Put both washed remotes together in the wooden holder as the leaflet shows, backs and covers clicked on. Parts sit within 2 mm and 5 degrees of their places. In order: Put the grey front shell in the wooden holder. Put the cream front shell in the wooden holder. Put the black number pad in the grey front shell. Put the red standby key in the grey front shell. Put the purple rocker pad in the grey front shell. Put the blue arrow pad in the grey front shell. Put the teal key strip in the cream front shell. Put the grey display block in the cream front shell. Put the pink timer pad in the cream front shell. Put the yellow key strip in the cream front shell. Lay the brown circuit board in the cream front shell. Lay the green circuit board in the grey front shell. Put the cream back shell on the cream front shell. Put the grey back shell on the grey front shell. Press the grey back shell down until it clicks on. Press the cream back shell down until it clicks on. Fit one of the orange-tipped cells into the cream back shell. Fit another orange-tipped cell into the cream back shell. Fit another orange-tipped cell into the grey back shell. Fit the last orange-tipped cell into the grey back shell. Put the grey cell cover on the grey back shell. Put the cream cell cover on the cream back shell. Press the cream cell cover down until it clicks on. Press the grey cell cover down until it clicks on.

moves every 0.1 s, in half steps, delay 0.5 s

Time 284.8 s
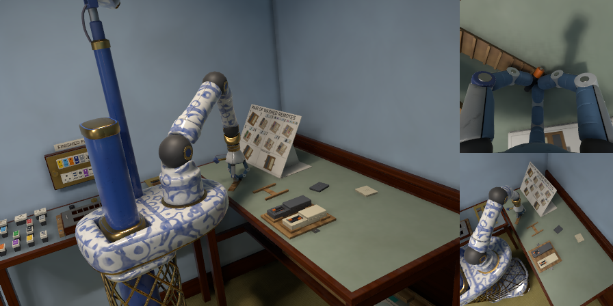C520 R485688677500600500531500595007t500485633i508507631m493507631e476563623

R500484500
hold
hold
hold
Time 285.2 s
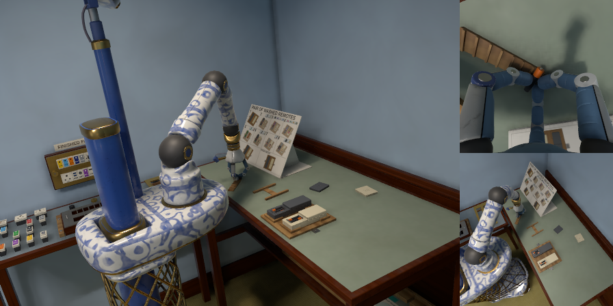C520 R485685677500600500531500595007t500485633i508507631m493507631e476561623

R501488498500504500500t500508494i500495499m500494499
R501472492500510500500
R507452479503522499500
R514442462504534500500
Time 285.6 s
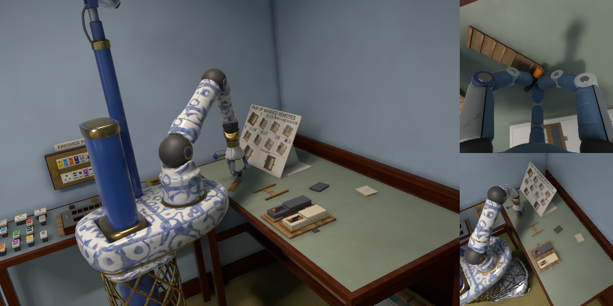C520 R485683677500600500531500595007t500485633i508507631m493507631e476560622

R524452432504552500500
R536470404504566500500
R543486388506574500500
R546494380508576501500
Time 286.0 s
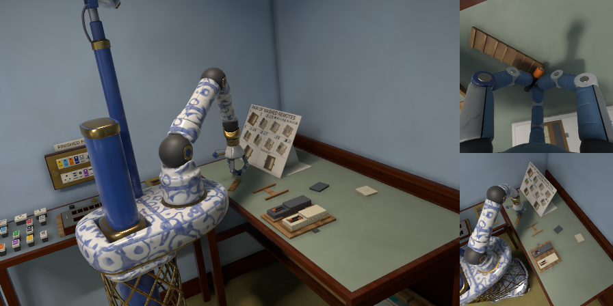C520 R485679676500600500536500593007t500485633i508507631m493507631e475555619

R546498380508576501500
R544500380507576503500
R544500380507576503500
R544500380507576503500
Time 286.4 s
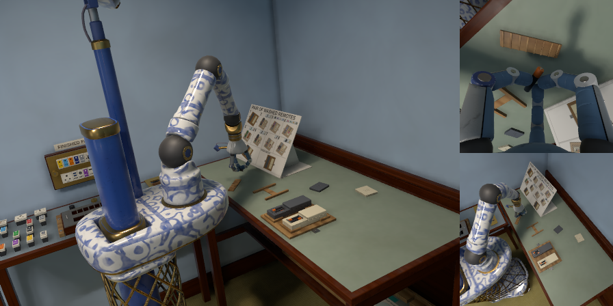C520 R491670661502600504569496572007t500485633i508507631m493507631e473543607

R544500380508576506500
R544500380508574506500
R546500380510574506500
R543502381510576508500
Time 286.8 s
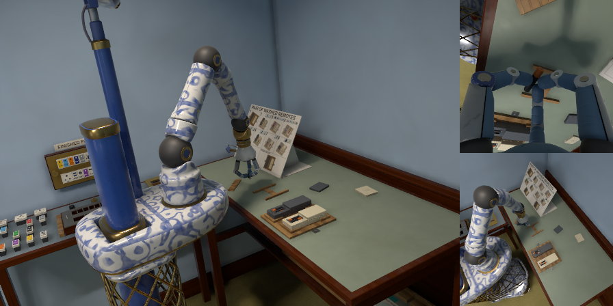C520 R501670635504600509597494524007t500485633i508507631m493507631e475535595

R544504384510574508500
R542508390510570508500
R534516408510562508500
R526524428508552508500
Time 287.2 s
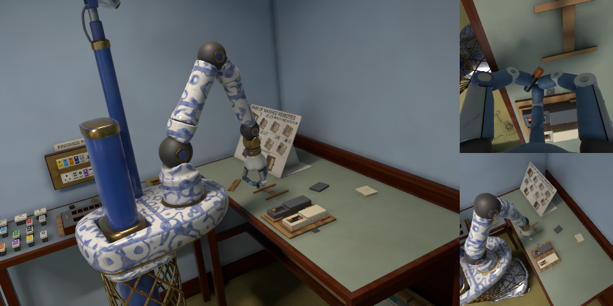C520 R510670610506599513595498468007t500485633i508507631m493507631e482532578

R516526457505536504500
R507520477503522503500
R504510491
hold
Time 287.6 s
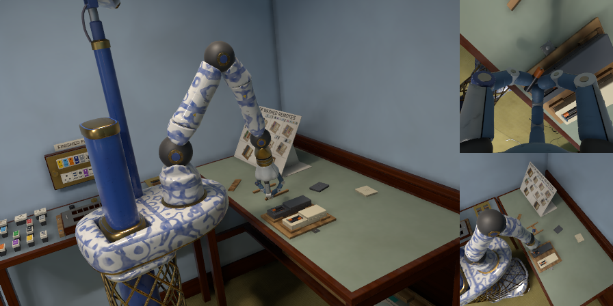C520 R519671586508598518565508425007t500485633i508507631m493507631e489534559

R500500500
hold
hold
R500504500500502500500
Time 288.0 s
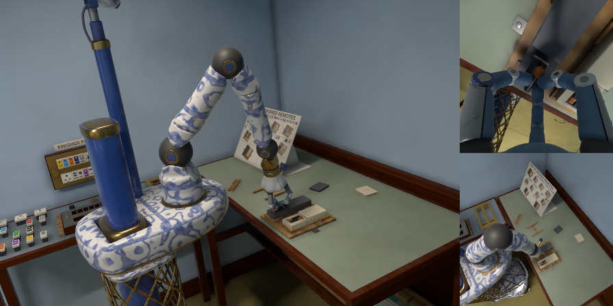C520 R522676578509598520546514412007t500485633i508507631m493507631e493537553

R503510499
R503512499
R503512499500502500500
R501510498
R500508500
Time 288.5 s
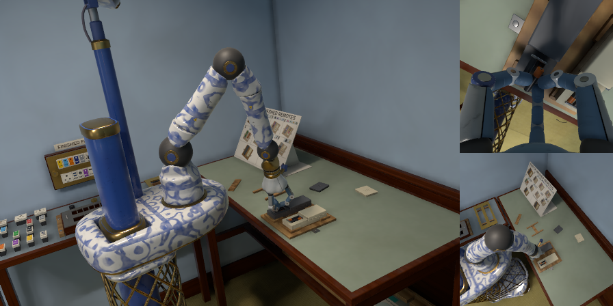C520 R522676578509598520545513412007t500485633i508507631m493507631e493538553

R500506500
R500504500
R498504499
hold
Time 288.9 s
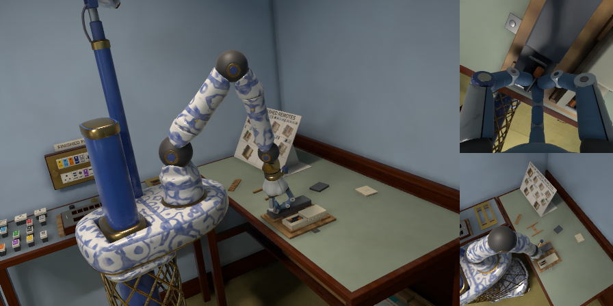C520 R523679578509598519544514411007t500485633i508507631m493507631e496540552

R498502499
R496500498i500496499m500495499
Rt500504497i500497499m500497499
Rt500499500i499500500m499500500
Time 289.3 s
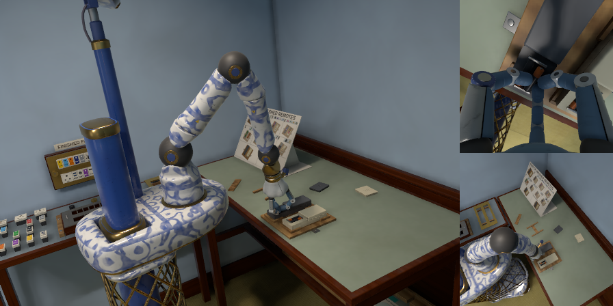C520 R523680578509598519544514411007t500485633i508507631m493507631e497541551

Ri501501500m499501500
R498500499t500498500i502501500m498501500
Rt500497500i504502500m497502500
Ri505502501m494502501
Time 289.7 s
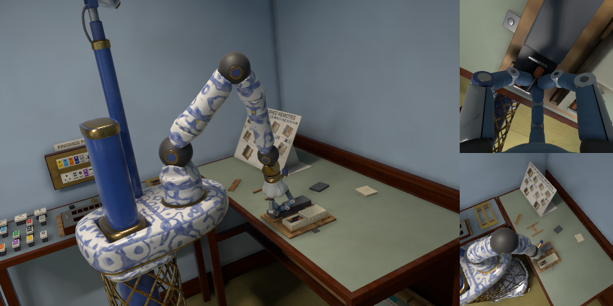C520 R523680577509598519544514411007t500485633i508507631m493507631e497541551

hold
hold
hold
hold
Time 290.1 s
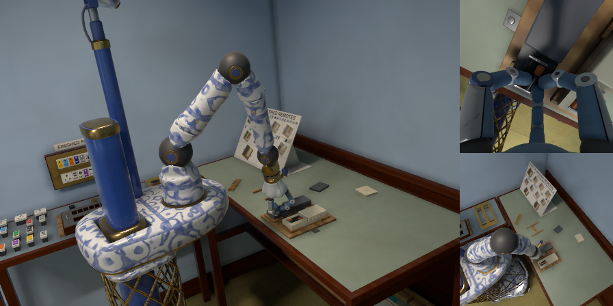C520 R522680577509598519544514411011t500483633i510508631m491508631e497541551

R500494500
R499488502499500502500
R498486504497500503500t500501500m499500500
R500488506491500505500i501500500
R500490511484500508500
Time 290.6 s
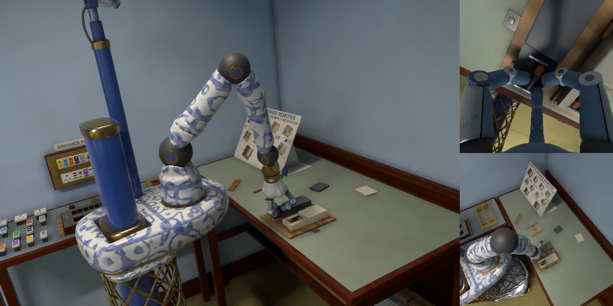C520 R522680577509598519544514411017t500482633i513509632m487509632e497541551

R500492515478500510500m499500500
R499498517479500509500
R499502513482500507500
R498508506
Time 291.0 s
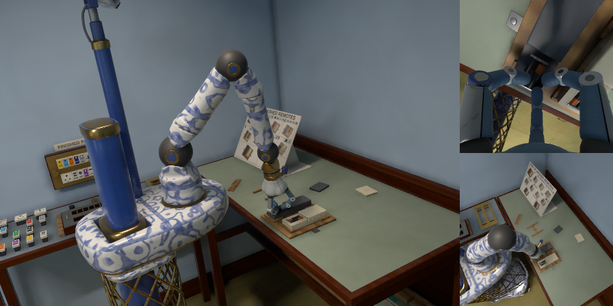C520 R522678578507598517544512411018t500482633i514509632m486509632e494538557

R499512502495500502500
R501512498
R501510498
R500512500i501500502
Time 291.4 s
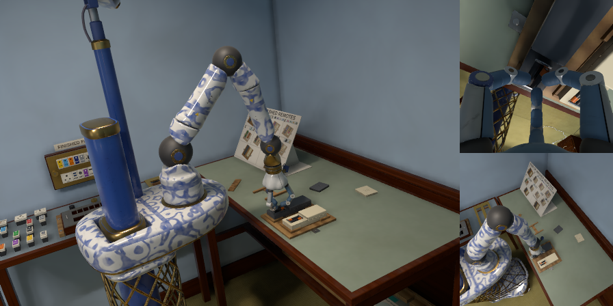C520 R521678580500600503544502410018t500483633i514509632m485509632e491538577

R500514500i502501503
R500514500500500500500
R499514502i503501504m499500502
R499510502i503502504m499500503
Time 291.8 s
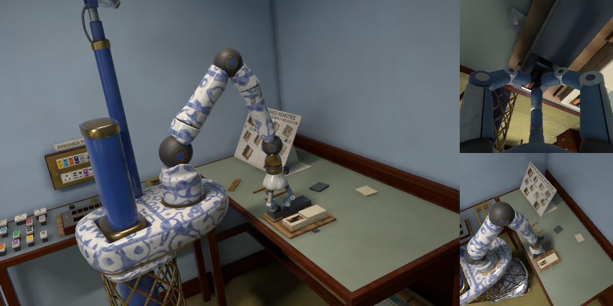C520 R522679580500600500544501410018t500483633i513508630m485509632e492540580

R497506501
R498498499i504503505m498501504
R498488499
R500478500e485484489
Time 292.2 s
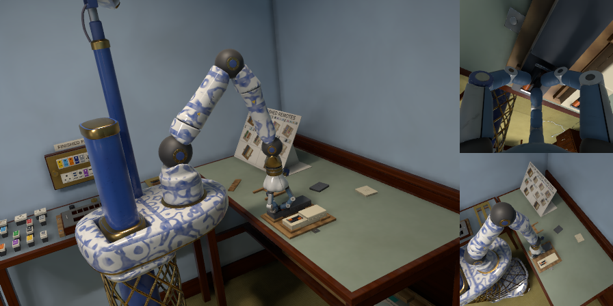C520 R522681580500600500543500410017t500483633i514507630m486508630e493541580

R500474500i501501501m499500500
R500478500i498499498m500500499
R500486500
R500492500i498499498m501500499
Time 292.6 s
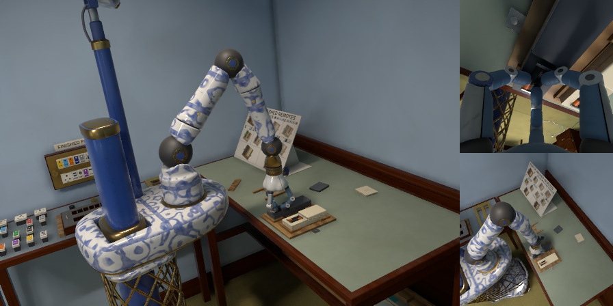C520 R521680580500600500544500410019t500483633i516509634m485509634e492540580

hold
hold
hold
R500494500
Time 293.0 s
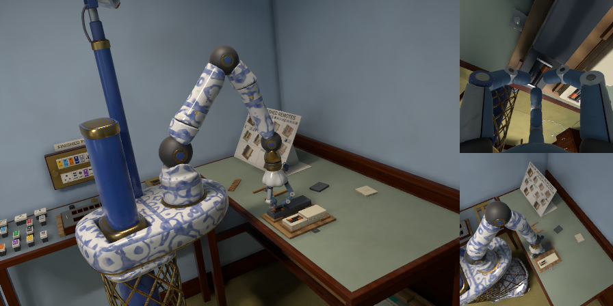C520 R521675580500600500544500410020t500483633i516509634m485509633e489537579

R500486500
R500474500
R500466500
R500470500
R500480500
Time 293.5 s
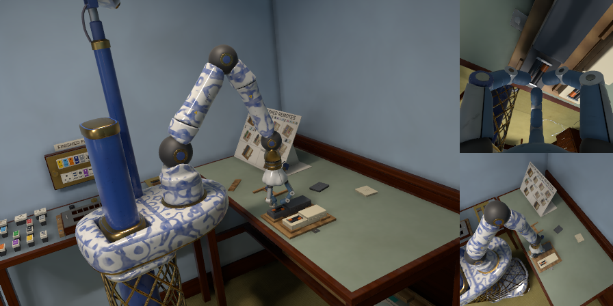C520 R521674580500600500544500410019t500483633i515509633m485509633e488536578

R500490500
hold
hold
hold
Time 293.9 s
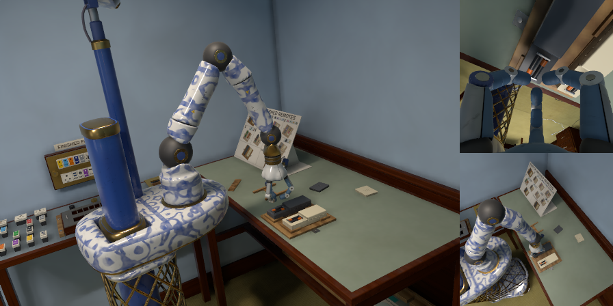C520 R521668580500600500544500410019t500483633i515509633m485509633e483533578

Rt500498502i502501502m498501502
Rt500484511i514508511m486508511
Rt500463516i534520517m466520517
Rt500445511i548528511m452528511
Rt500453502i542524502m457524502
Rt500471497
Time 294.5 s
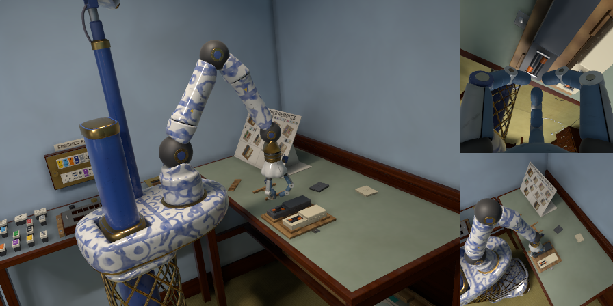C520 R521667580500600500544500410019t500483633i515509633m485509633e482532578

Ri511506497
hold
Rm499501500
hold
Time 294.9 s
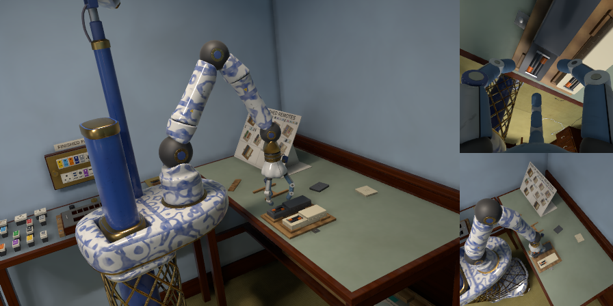C520 R521667580500600500544500410108t500437650i553531650m447531650e482532578

R500494500500498500500
R502484501500494500500
R511482511500484500500t500507500i495497500m505497500
R524490525500470500500t500512500i490494500m510494500
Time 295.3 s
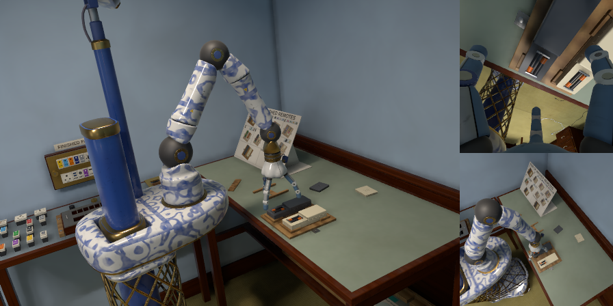C520 R521667580500600500544500410142t500418646i570541647m429541646e482532578

R541498543500452500500t500512500i490494500m510494500
R558500559500438500500t500509500i490494500m509495500
R568500572500430500500t500506500i490494500m509495500
R573502578501424498500t500505500i490494500m509495500
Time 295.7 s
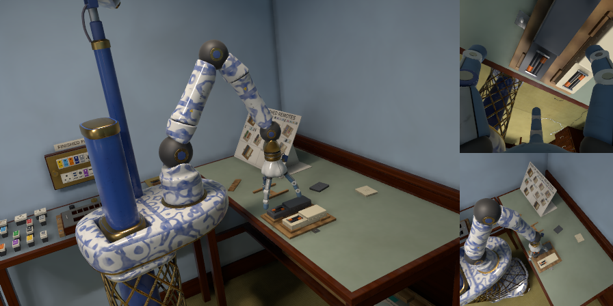C520 R522665581500600500546500411142t500418646i570541647m429541647e480531577

R577502580501422498500t500505500i490494500m509495500
R577500580501422498500t500506500i490494500m509495500
R577502580503424499500t500507500i490494500m509495500
R577502580503424499500t500508500i490495500m510494500
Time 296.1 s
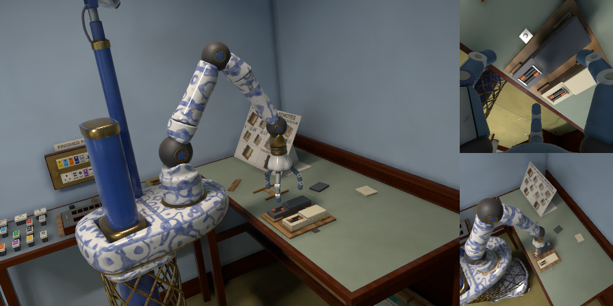C520 R532664591499600500576500435119t500433647i558533647m441534647e486536581

R577504580501422498500t500509500i496498500m509495500
R575508579501424498500t500509500i496498500m504498500
R567518574501430498500t500508500m503498500
R555530560501442498500t500504500
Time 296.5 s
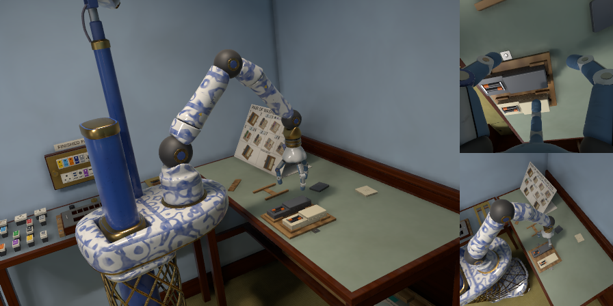C520 R547665608500600500599500486096t500440647i545526647m452528647e496545585

R539534542501458498500t500505500
R524530525501474498500t500502499i496498499m504498499
R512520512501486498500t500506499i492495498m508495498
Rt500501500i499499500m502499500
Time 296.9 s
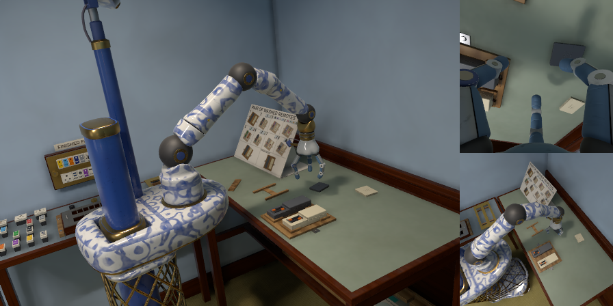C520 R563666624499600500591501540077t500450647i539522647m461523647e506561590

Rt500501501i503502501m498501501
Ri505503501
Rm497502500
hold
